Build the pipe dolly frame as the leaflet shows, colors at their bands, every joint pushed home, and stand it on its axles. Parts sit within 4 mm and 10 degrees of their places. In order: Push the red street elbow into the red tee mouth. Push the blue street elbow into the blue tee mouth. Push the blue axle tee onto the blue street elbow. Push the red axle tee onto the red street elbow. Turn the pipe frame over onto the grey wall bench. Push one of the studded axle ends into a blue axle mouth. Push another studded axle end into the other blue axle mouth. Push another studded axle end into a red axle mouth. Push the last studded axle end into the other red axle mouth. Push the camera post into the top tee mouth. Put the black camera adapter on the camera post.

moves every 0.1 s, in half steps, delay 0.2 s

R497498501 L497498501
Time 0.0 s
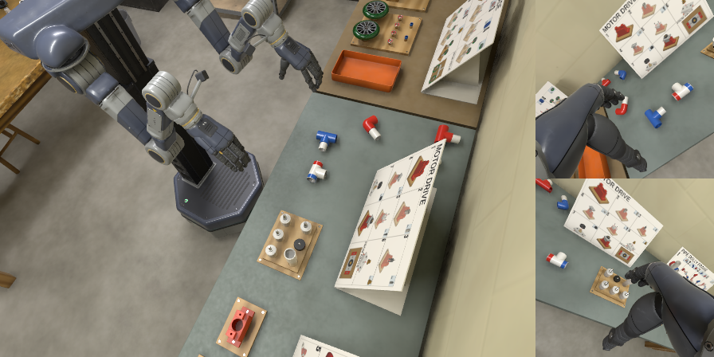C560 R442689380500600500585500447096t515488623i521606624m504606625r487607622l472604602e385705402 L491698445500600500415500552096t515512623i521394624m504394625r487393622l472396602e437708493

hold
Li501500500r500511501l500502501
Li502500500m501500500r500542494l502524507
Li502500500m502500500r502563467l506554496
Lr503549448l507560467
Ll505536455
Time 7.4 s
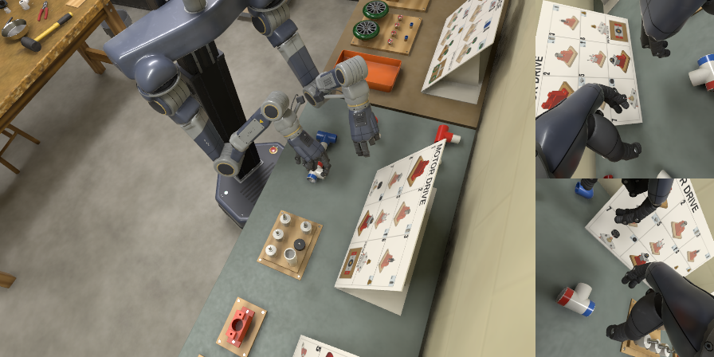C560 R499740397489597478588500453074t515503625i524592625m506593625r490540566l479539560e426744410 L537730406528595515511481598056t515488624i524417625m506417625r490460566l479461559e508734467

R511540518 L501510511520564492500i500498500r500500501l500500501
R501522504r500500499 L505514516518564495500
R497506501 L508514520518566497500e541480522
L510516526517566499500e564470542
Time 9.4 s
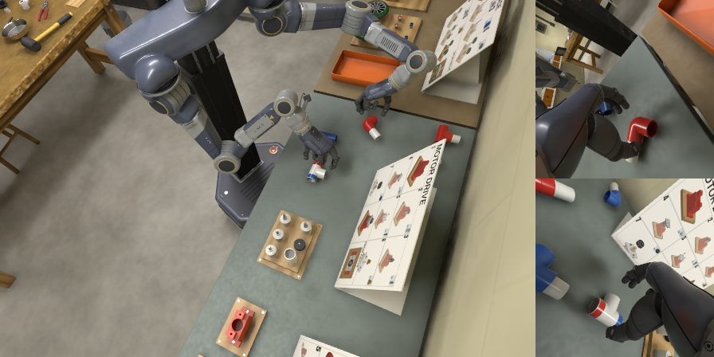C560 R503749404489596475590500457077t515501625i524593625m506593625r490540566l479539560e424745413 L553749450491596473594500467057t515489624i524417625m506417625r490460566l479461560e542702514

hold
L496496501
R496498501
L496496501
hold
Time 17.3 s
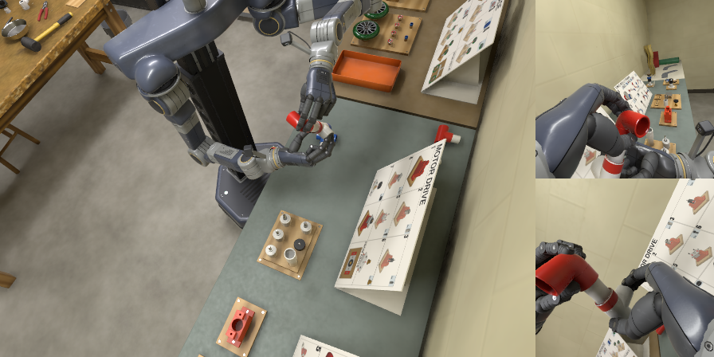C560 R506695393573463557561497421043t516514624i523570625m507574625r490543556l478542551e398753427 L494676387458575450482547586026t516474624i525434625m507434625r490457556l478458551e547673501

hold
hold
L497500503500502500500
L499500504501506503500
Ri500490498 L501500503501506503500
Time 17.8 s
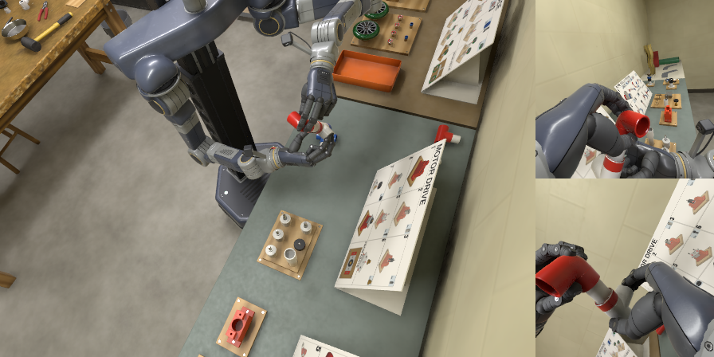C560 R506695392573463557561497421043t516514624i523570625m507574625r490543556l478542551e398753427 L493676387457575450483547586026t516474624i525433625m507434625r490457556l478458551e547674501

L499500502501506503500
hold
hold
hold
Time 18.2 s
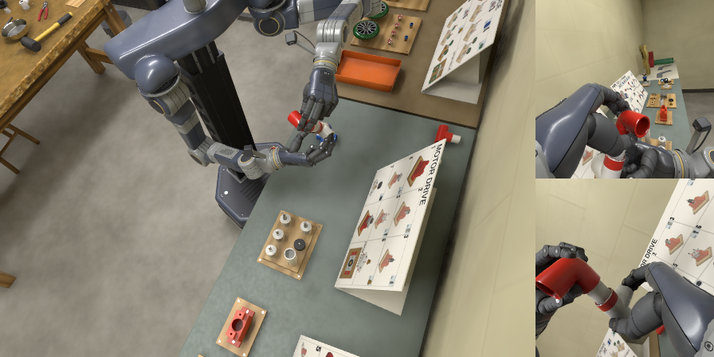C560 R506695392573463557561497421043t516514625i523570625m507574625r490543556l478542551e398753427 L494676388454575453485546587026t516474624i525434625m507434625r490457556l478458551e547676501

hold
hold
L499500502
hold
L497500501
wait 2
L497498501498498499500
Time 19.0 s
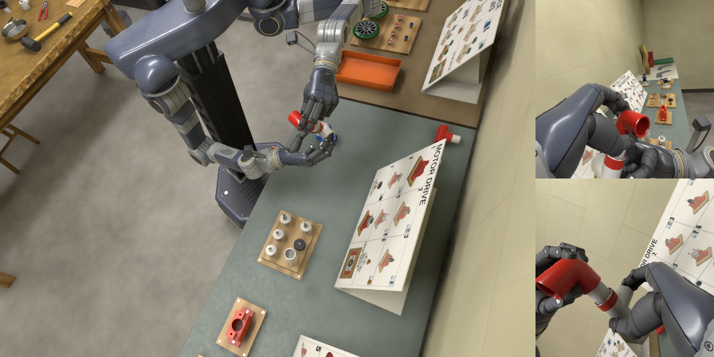C560 R506695393573463557561497421043t516514625i523570625m507574625r490543556l478542551e398753427 L494676388454575453485546587026t516474624i525434625m507434625r490457556l478458551e547676501

L497496501496494499500e499488504
Le500488506
Rt501535491
hold
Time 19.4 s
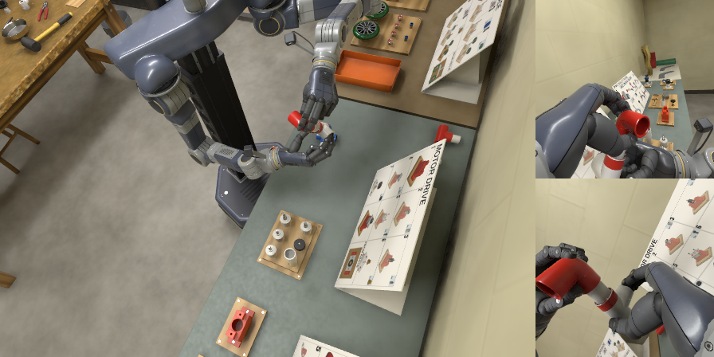C560 R506695393573463557561497421043t516514625i523570625m507574625r490543556l478542551e398753427 L494676388456575450483548586026t516474624i525434625m507434625r490457556l478458551e547675502

L497500501
hold
L499500502
L501502503
L503506505
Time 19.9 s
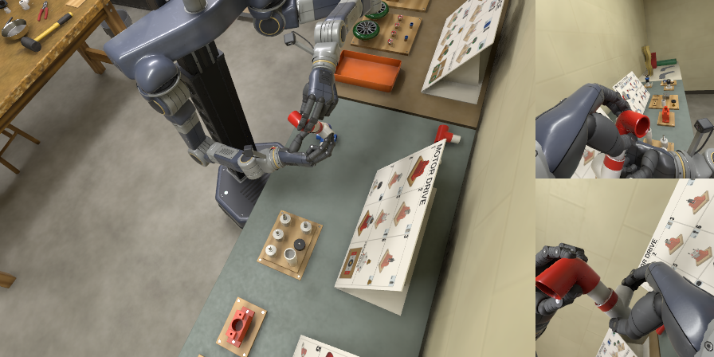C560 R506695392573463557561497421043t515514625i523570625m507574626r490543556l478542551e398753427 L494676388456575450483548586026t516474624i525434625m507434625r490457556l478458551e547675502

L503508505
L503508505t503469489i496519494
L503508505502500501500
hold
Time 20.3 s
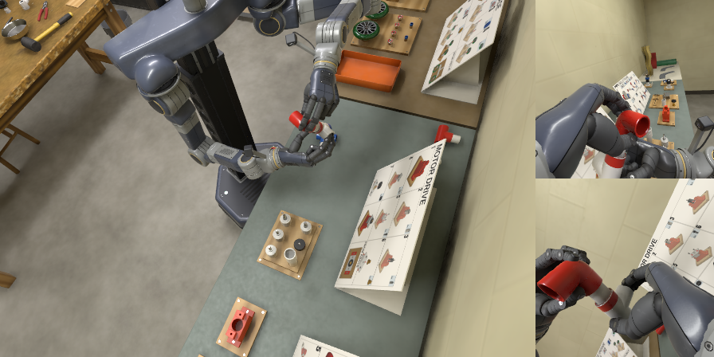C560 R506696393573464557561497421043t515514624i523570625m507574626r490543556l478542551e398753427 L495677388455574450483548586026t517474624i525433625m507434625r490457556l478458551e547676503

L501504503
hold
hold
R494494498499502497500 L496498499
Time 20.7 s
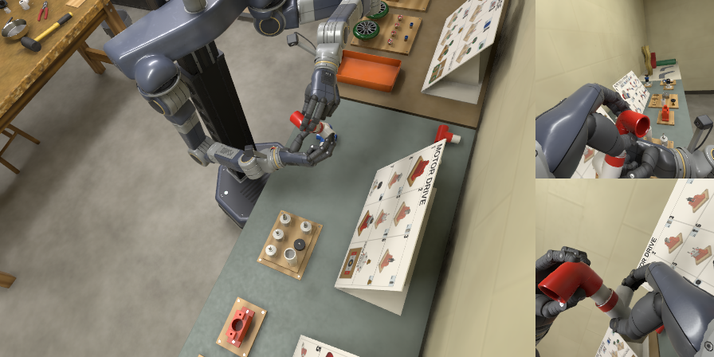C560 R506696393573464558561498421043t514514624i523570625m506574626r490543556l478542551e398753427 L495678389455574450483548586026t516474624i524433626m507434625r490457556l478458551e547677504

L493492496
L493490496
L493490496500500500500
hold
hold
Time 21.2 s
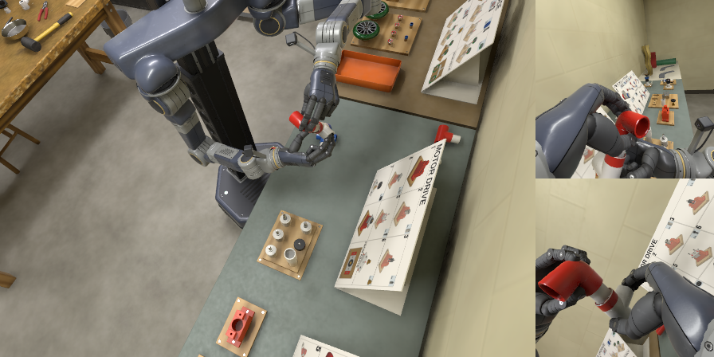C560 R506695392573463557560497420043t516514625i523570625m507574626r490543556l478542551e398753427 L494677388455575451483547587026t515475624i523434625m507434625r490457556l478458551e547676502

Ri501490498m498479492
hold
Rt501526495i500492499m498484495
Rt500509499i500497500m499495499
Rt500499500i500501500m500501500
Rt499498500i500502500m500502500
Rt499498500i500503500m500504500
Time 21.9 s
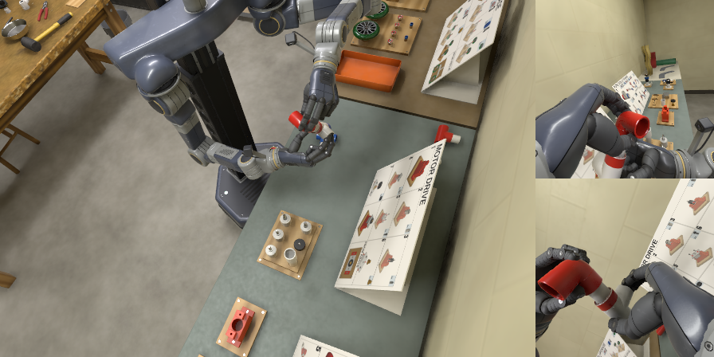C560 R506695392573463557560496420045t517512625i523571625m507574626r490543556l478542551e398753427 L494676388455575451483547587026t515475624i523434625m507435625r490457556l478458551e547675502

Rt499497500i500504500m500504500
Rt499492499i500513500m500512499r500498504l500499504
Rt499488499i500518500m500516499l500499503
Rt499492500m500512500r500498507l501498506
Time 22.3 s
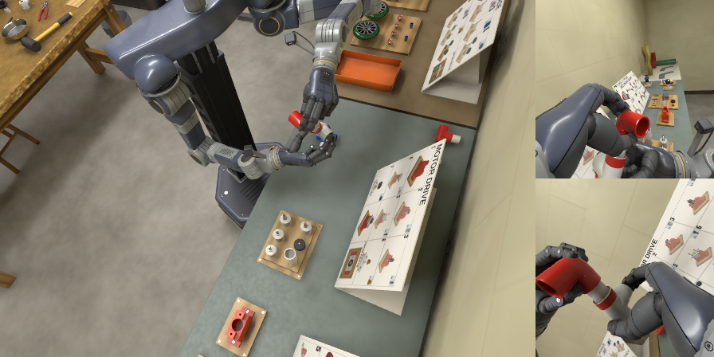C560 R506695393573463557560497420057t516507624i523578625m507581626r490543557l478541552e398753427 L494676388455574451483547587026t516475624i523434625m507435625r490457556l478458551e547675502

Rt499497500r500499504l501500503
Rt500501500r500500504l500500503
Rm499500500r500500502l500500502
Rr500500502
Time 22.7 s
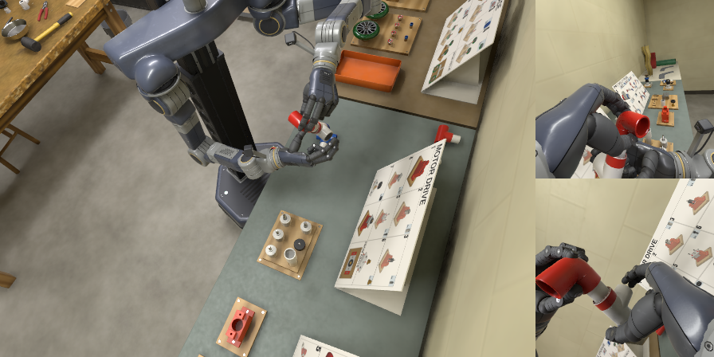C560 R506695393573463557560497420077t515500624i523592625m507593626r490541564l478540557e398753427 L494676388455574451483547587026t516475624i523434625m507435625r490457556l478458551e547675502

Rr500500502 Lt502468488i498518494m499514494
Rl501500501
Rr500499501
Rl500499501
hold
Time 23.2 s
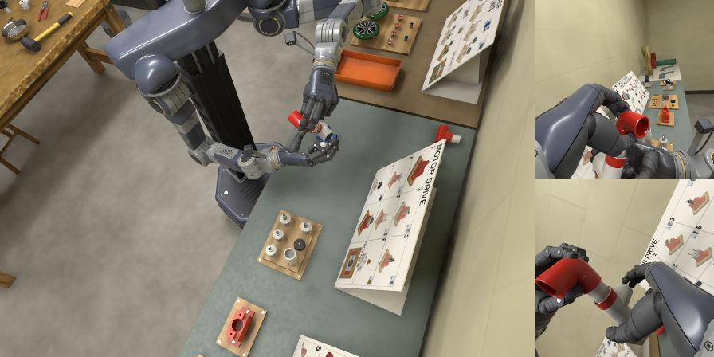C560 R506695393573463557560497420077t515501624i523592625m506593625r490540566l478539560e398753427 L494676388455574451483547587026t515475624i524434625m506435625r490457556l478458551e547675502

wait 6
L499500502
L507502504501500509500
R494500500 L517506506503500522500
R482506490 L529510507507500536500
R469510479498500499500 L533512509509500545500e495562515
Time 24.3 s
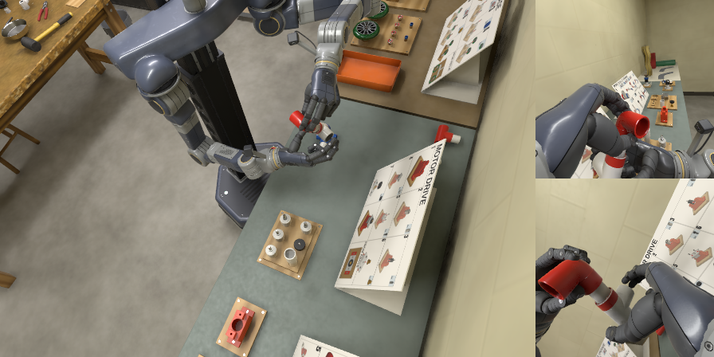C560 R505695392573463557560497420077t515501624i523592625m506593625r490540566l478539560e398753427 L496677388449571452479544587026t515475624i524434625m506435625r490457556l478458551e547680503

R454506479487496496500 L532516510510498554500e490568518
R444494486471490491500 L529518516513498559500e484576516
R446480497456486486500 L517518520512500561500e480576517
R456470507447484483500 L505520525511500562500e476570524
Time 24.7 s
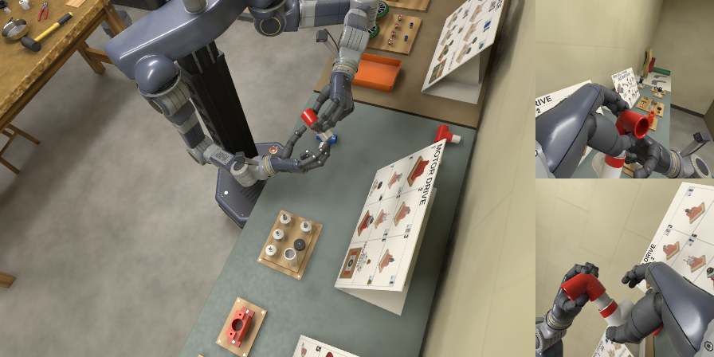C560 R496696389570467563563486423077t515501624i523592625m506593625r490540566l478539560e397753428 L503679391425549456464526590026t515475624i524434625m506434625r490457556l478458551e545695507

R463468511443482482500 L496518526511498562500e472566527
R469468513440482483500 L490516526512500561500e471560524
R472468514440482483500 L484514524512500561500e469554524
R474468515443480482500 L480514523512500561500e466552527
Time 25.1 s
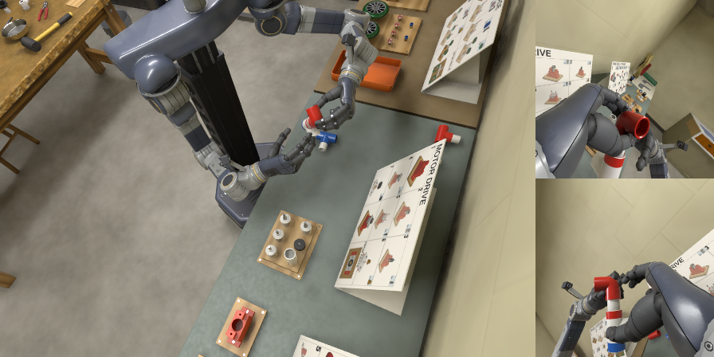C560 R488691391558490581567449446077t515501624i523592625m506593625r490540566l478539560e406752420 L502682396410512458458499591026t515475624i524434625m506434625r490457556l478458551e539710513

R476468517443480482500 L477514524512500561500e462552528
R477468520442482484500 L475514526512500561500e457550530
R477466520442482484500 L471512524512500561500e456546532
R477468520442482484500 L469512526512500561500e452544531
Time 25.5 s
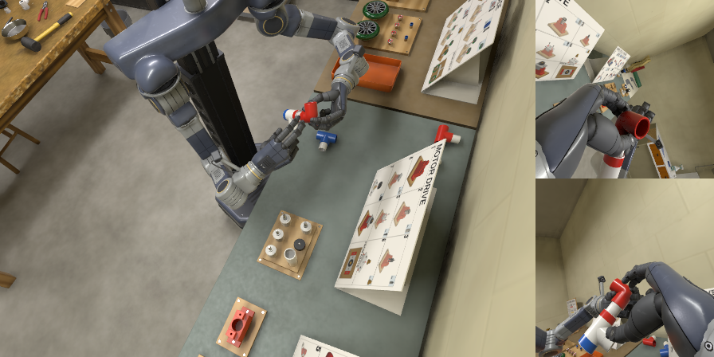C560 R482685395547521586563424484077t515501624i523592625m506593625r490540566l478539560e416746405 L498684401414473457464472589026t514475624i524434625m506434625r490457556l478458551e530722519

R476468522443482482500 L469512526511500556500e452538533
R475466526443482482500 L471510526509500549500e456528532
R472464527443482482500e516448432 L474506523507500536500
R470464528442482484500e495444423 L479504519505500525500
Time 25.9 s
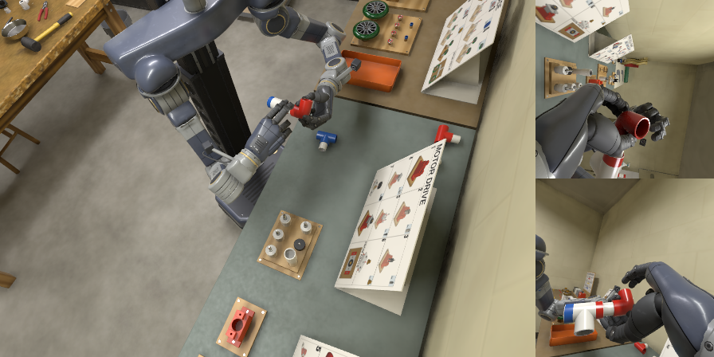C560 R477679399541552575552419528077t515501624i523592625m506593625r490540566l478539560e424736392 L493686407432443453481452586026t514475624i524434625m506434625r490457556l478458551e519730527

R469466532448484485500e486442426 L489502509502500513500
R472472535456488486500e482448439 L495500503
R485490533473492491500e478472464 L497500501
R499508529489496496500e479496487 Lt505469488i497518493
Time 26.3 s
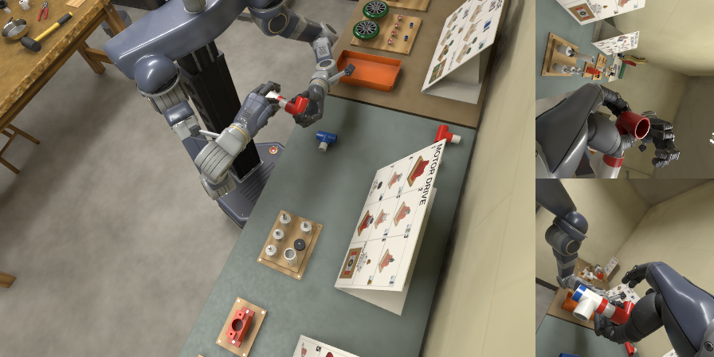C560 R471673405540573555537432564077t515501624i523592625m506593625r490540566l478539560e422724376 L490686409440436452487448585026t514475624i524434625m506434625r490457556l478458551e516732530

R500508519e486506498
hold
R497500501
hold
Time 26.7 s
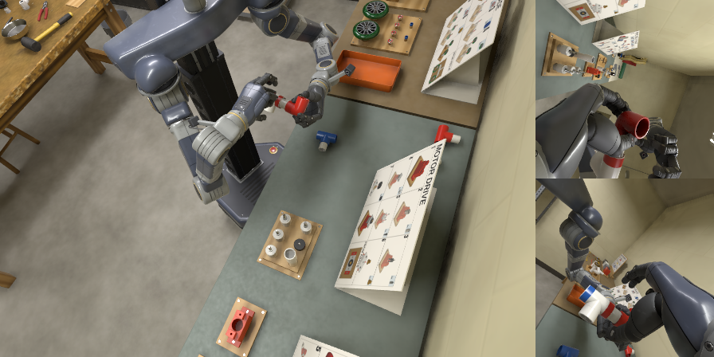C560 R471675409541576551535435568077t515501624i523592625m506593625r490540566l478539560e419723374 L490686409440436452486449585026t515475624i523434625m506434625r490457556l478458551e516732530

R499502502t500506500i500496500m500496500
R505514512501500498500t500512500i500488500m500488500
R510528522499500496500t500506500
R516538528500500494500t500505500i500495500m500495500
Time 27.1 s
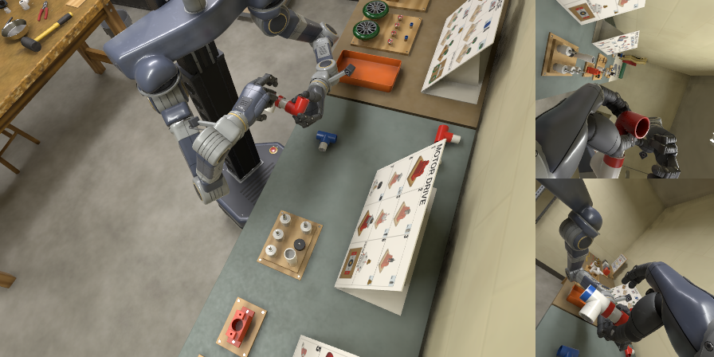C560 R472676410541575552535435567066t515507624i523587625m506588626r490540566l478539560e419725375 L490686409440437452486449585026t515475624i523434625m506434625r490457556l478458551e516732530

R520542530499502496500t500503500m500499500
R517534526t500511500i500496500m500496499r500501498l501501498
R511522518t500501500i500499500m500498500r500501500l501500500
R503512509t500507500i500496500m500495500r500500499l500500499
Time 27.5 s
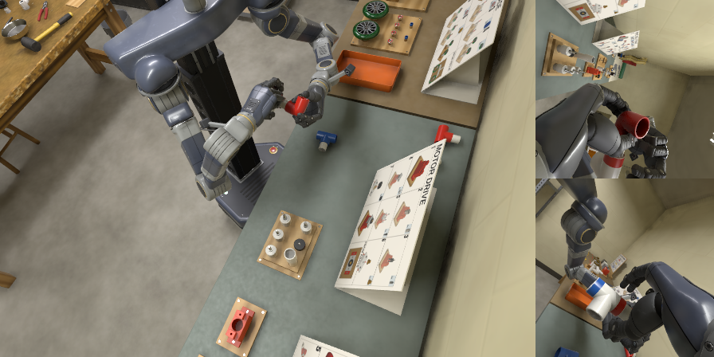C560 R476684416544574551533434567052t515514624i523581625m506581625r490540566l479539559e418732382 L490686409440437452486449585026t515475624i523434625m506434625r490457556l478458551e516732530

Rt500497500i500501500m500501500r500500501l500500501
hold
hold
Rt500504500i500495500m500496500
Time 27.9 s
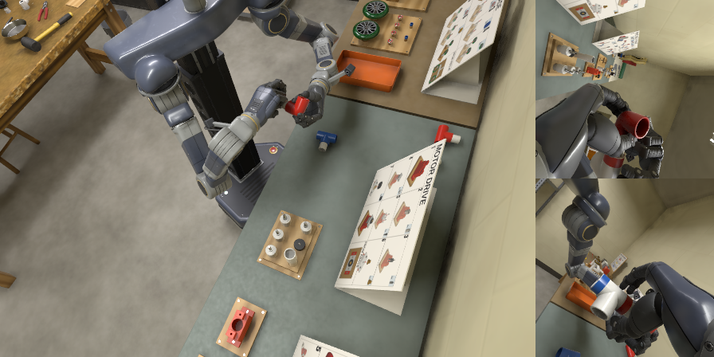C560 R476686417544574551533434567050t515515624i523579625m506580625r490540566l479539559e417733383 L490686409440437452486449585026t515475624i523434625m506434625r490457556l478458551e516732530

Ri500495500
Rt500505500i500495500m500495500
Rt500504500i500495500m500495500
Rt500504500i500495500m500495500
